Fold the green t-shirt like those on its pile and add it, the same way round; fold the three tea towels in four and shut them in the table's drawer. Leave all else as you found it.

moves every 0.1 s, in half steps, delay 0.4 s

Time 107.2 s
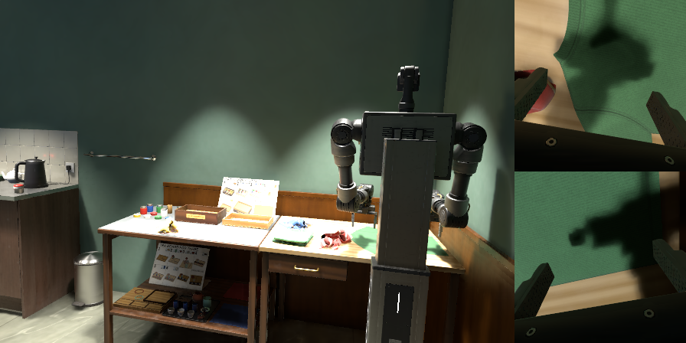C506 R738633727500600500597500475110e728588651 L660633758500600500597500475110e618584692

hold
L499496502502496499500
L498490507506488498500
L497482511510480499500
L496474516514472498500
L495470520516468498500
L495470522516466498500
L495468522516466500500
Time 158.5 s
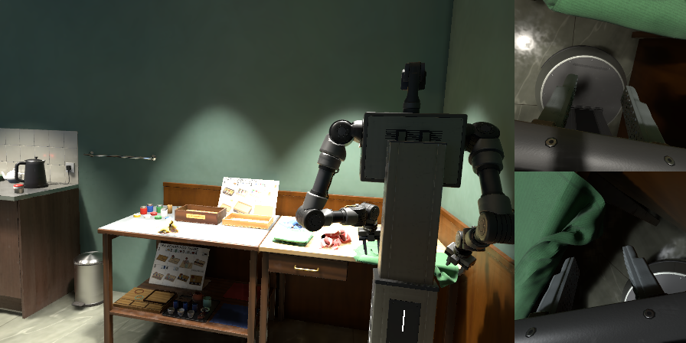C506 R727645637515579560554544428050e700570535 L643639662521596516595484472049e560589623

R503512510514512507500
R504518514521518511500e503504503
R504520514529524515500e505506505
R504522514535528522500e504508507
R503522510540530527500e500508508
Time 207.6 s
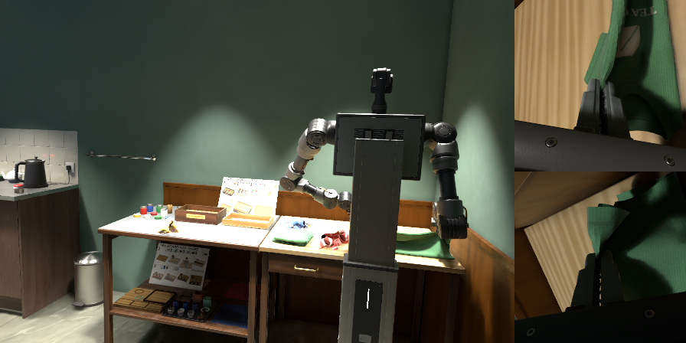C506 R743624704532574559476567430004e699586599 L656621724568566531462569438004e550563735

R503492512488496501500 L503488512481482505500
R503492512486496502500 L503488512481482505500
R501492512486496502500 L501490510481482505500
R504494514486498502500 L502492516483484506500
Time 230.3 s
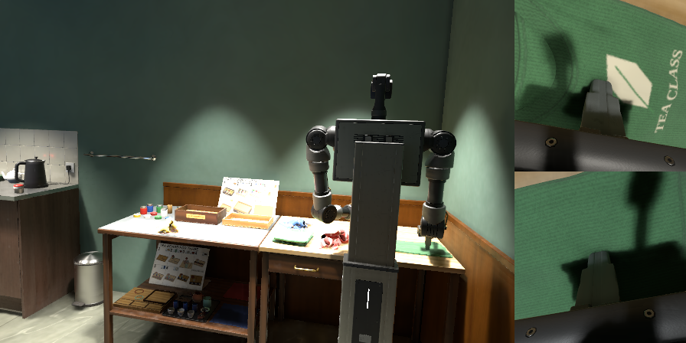C506 R739652725509598519597496475000e702599644 L671650743530591529593478472000e587596688

hold
R500502500
hold
hold
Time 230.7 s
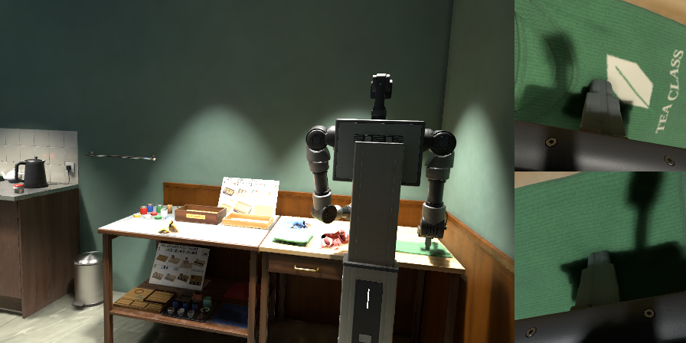C506 R739652725509598519597496475000e702599644 L671651743530591529593478472000e587596687

R500502500501502502500 L501502502500502500500
R499502498501506502500 L503502510502506501500
R497502495501512502500 L505502519503508503500
R496502493501516504500 L508502529505512505500
R496504493501518504500 L509502535507516504500
R494504491501518504500 L510502537507518504500
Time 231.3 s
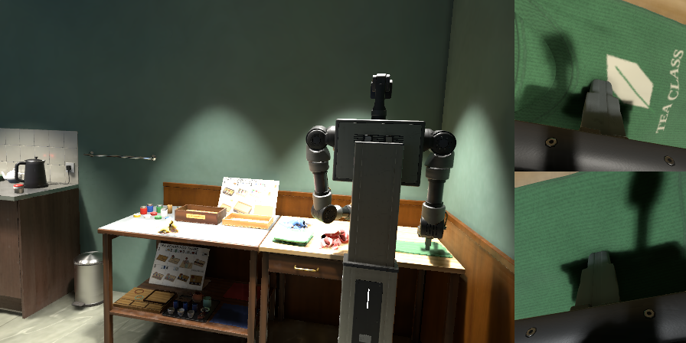C506 R739652725508598519596497474000e701599644 L671651743531591529593478471000e587596687

R494502491501518504500 L512502536505518505500
R492502492502520506500 L513502536505518505500
R492502492502520506500 L513502536507518504500
R492504492502518506500 L514502538507518504500
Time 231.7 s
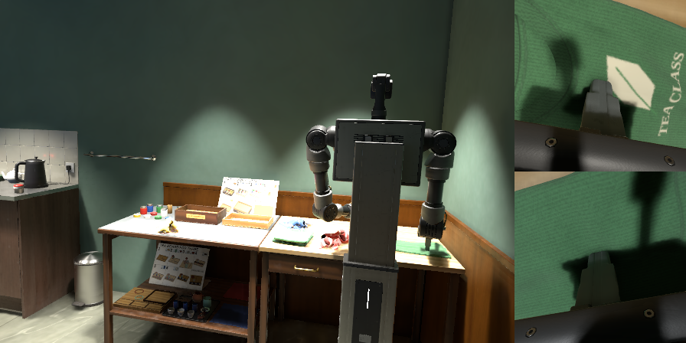C506 R738653724508598519593499463000e700599643 L673651749531590530590482461000e589595692

R490504492502518506500 L513502534506518507500
R485502491501520504500 L512502532506518507500
R483502490501520504500 L510502530507516504500
R481504491502518506500 L510502529507516504500
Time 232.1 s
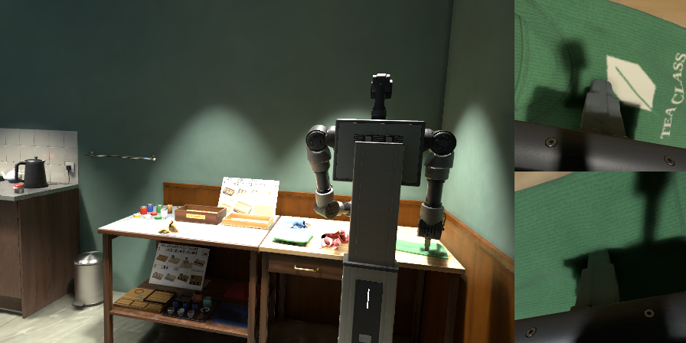C506 R736652722507598520587503451000e698599642 L675651756532590530585487449000e592592698

R477504490502518506500 L508502529507518504500
R475502490502518506500 L507502527505518505500
R475502490502520506500 L508502529507518504500
R475504492502520506500 L509502527508518506500
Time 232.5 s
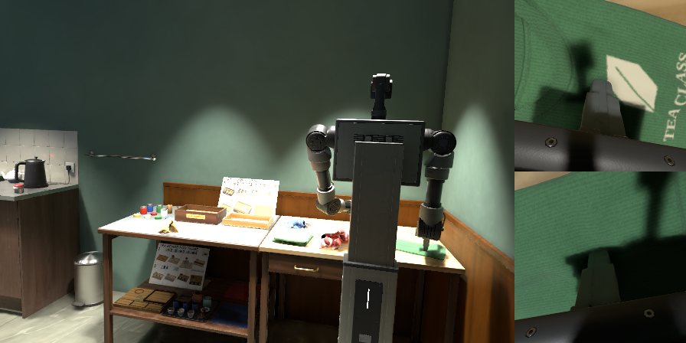C506 R734652720507598520579507440000e696599640 L678651762532590530579493439000e596589704

R475504492500518506500 L510502524508518506500
R473504493500518506500 L510502524505516505500
R476502494502518506500 L510502522505514505500
R480502495502514506500 L507502519505512505500
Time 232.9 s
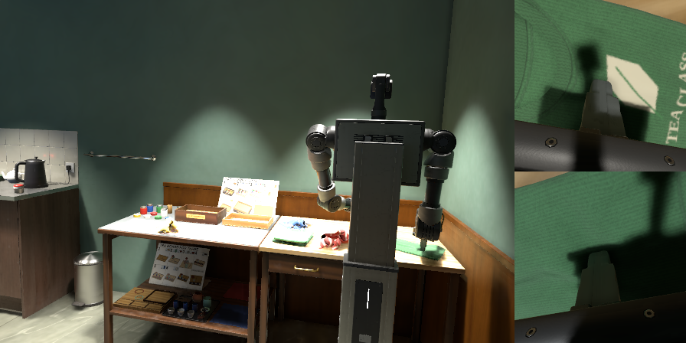C506 R729652718506598520570511429000e693599637 L679651768532590531570499429000e598586710

R487504497501508504500 L505502511503508503500
hold
R496504499 L501502502500502500500
R498504501
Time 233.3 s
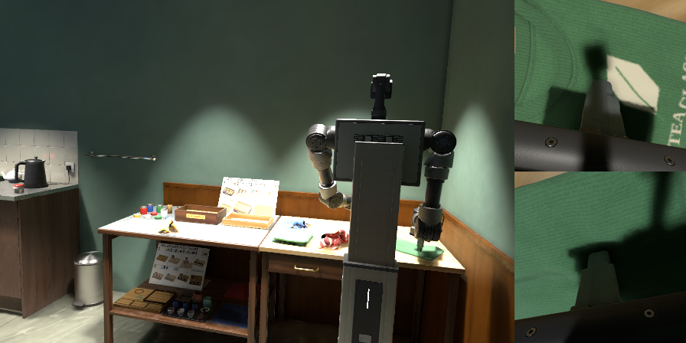C506 R724652717505598521560514421000e692599635 L681651772532589531561505421000e601582715

hold
hold
R491504498499504502500 L501502504502502499500
R481502497499508502500 L501502510502506501500
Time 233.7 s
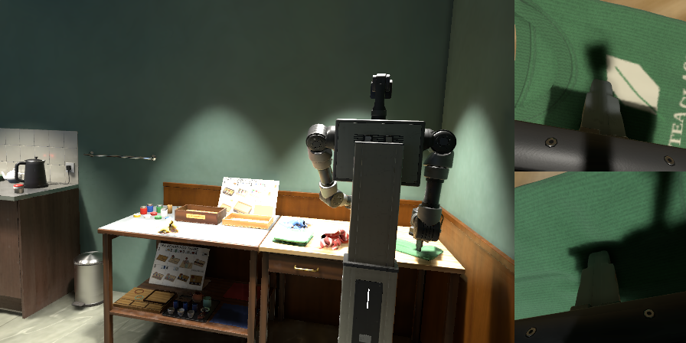C506 R723652716504598521558515420000e691599634 L682651773532589531559506419000e602581716

R470502495499512504500 L500502515505510505500
R461502494500516506500 L499502519507514504500
R455502493500520506500 L499502519507518504500
R455502493502520506500 L499502519508518506500
R455504495502520508500 L499502519508518506500
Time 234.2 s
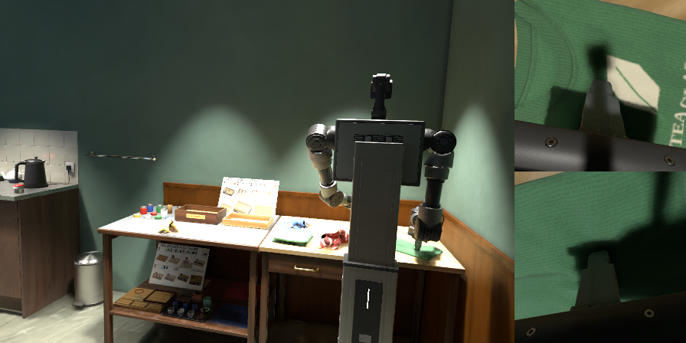C506 R720652716504598520555515418000e691599633 L682651774533589531556508418000e602581717

R453504496500518508500 L500502515508518506500
R453502496500518506500 L500502515508518506500
R453502496500520506500 L502502514508518506500
R454502498500520508500 L504502514506518507500
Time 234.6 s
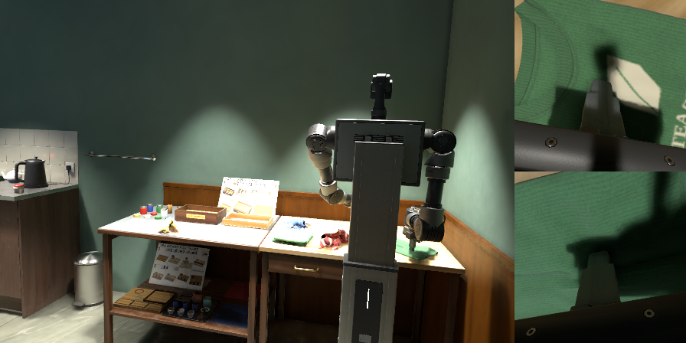C506 R711652714503598520542518411000e692599630 L682651778533589532545515412000e602578720

R454502500500520508500 L503502512506516507500
R452502500500520506500 L501502512507516504500
R452502500500520506500 L501502510508518506500
R453502502500518506500 L501502510508518506500
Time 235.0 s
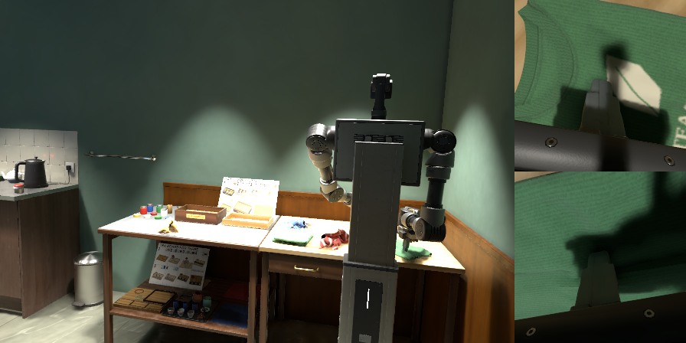C506 R702652713501598520529519406000e692599629 L682651780534588532533521408000e603575724

R452502504500518508500 L504502507508518506500
R453502504500518508500 L502502508508518506500
R452502504498520507500 L502502508508518506500
R452502504498520507500 L502502506508516506500
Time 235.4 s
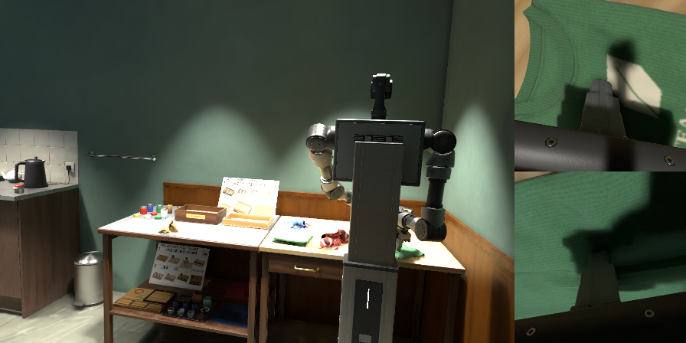C506 R693652713499598521514521403000e692599629 L683651783534588532520527406000e605573726

R454502506498518507500 L503504505507516504500
R452500506498518509500 L503502503507518504500
R453500508498520509500 L502502501508518506500
R451502509498520507500 L502502501508518506500
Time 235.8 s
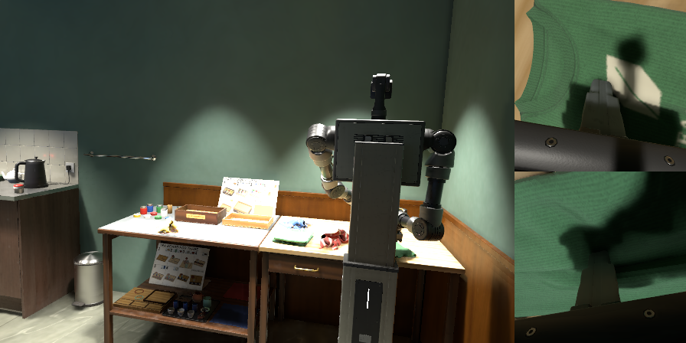C506 R683652714497598520500520402000e691599631 L683651784534588533506533406000e606570728

R455502510498518507500 L502502501506516507500
R461502508500514506500 L502502501505514505500
R472502505499512504500 L502502499505510503500
R484502502 L502502499502506501500
